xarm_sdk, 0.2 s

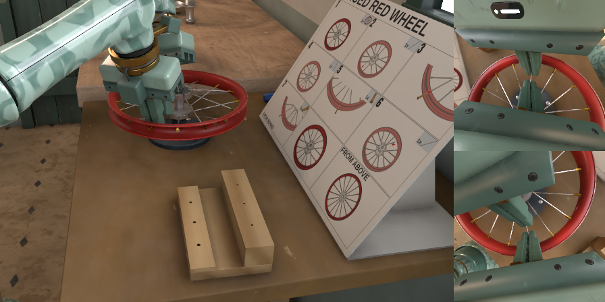R 540 130 75, 3 34 -94, 100 -8 0, 2. L 543 166 81, 21 -44 -87, -95 13 -29, 0. Base. Camera 806 -490 406, -19 84 -50, 97 24 3
right.set_servo_cartesian([540.3, 130.2, 75.1, 179.7, -20.2, 85.7])
right.set_gripper_position(19)
left.set_servo_cartesian([542.5, 166.3, 81.1, -161.7, -23.0, -105.1])
left.set_gripper_position(2)
base.move(0.0, 0.0, 0.0)

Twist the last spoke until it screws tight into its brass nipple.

right.set_servo_cartesian([539.9, 129.8, 74.6, 179.7, -20.1, 85.7])
right.set_gripper_position(0)
left.set_servo_cartesian([544.0, 166.1, 79.5, -147.0, -19.5, -113.5])
